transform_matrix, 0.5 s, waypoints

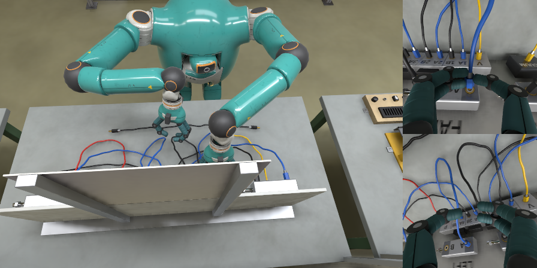R 485 -129 185, 33 -10 -94, 34 94 2, 24, tips 0 -21 129, 12 20 130, -12 20 131. L 625 18 189, 27 0 -96, 2 100 0, 9, tips 0 14 129, 12 -10 130, -12 -14 131. Base. Camera 836 -70 931, -43 6 -90, 7 100 3
right matrix: -0.879 0.343 0.331 0.485 0.327 0.939 -0.105 -0.129 -0.347 0.016 -0.938 0.185; gripper: 0.024; thumb: 0.000 -0.021 0.129; index: 0.012 0.020 0.130; middle: -0.012 0.020 0.131
left matrix: -0.962 0.022 0.273 0.625 0.021 1.000 -0.005 0.018 -0.273 0.001 -0.962 0.189; gripper: 0.009; thumb: 0.000 0.014 0.129; index: 0.012 -0.010 0.130; middle: -0.012 -0.014 0.131
base: 0.000 0.000 0.000

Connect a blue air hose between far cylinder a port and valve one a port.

right matrix: -0.886 0.329 0.327 0.485 0.313 0.944 -0.104 -0.129 -0.343 0.010 -0.939 0.185; thumb: 0.000 -0.022 0.130; index: 0.012 0.020 0.131; middle: -0.012 0.020 0.130
left matrix: -0.959 0.021 0.283 0.637 0.020 1.000 -0.007 0.019 -0.283 -0.001 -0.959 0.187; gripper: 0.000; thumb: 0.000 -0.002 0.118; index: 0.012 0.001 0.123; middle: -0.012 0.002 0.122
